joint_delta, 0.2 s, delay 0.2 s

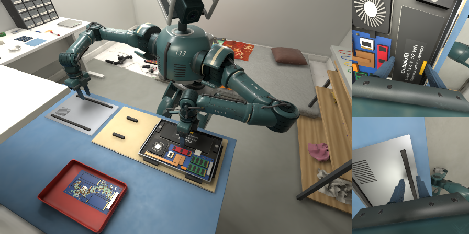R joints 99 71 -100 108 -88 87 -69, 423 -358 34, 1 0 -100, -97 -26 -1, 30. L joints 87 69 -86 138 90 -92 -6, 306 241 35, 0 1 -100, -97 -26 0, 79. Torso joints 245. Base. Camera 688 481 637, -54 -42 -73, -62 78 0

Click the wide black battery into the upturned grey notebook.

R502500501500501502500500 L499499498505493498506515 T499 B500500500
